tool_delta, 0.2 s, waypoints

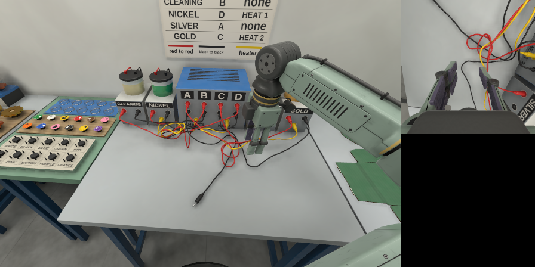R 154 390 401, -3 100 3, -14 -3 99, 48. Base. Camera 1300, 0 66 75, 100 0 0

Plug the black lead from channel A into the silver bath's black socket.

R519492502500500457500 B500500500
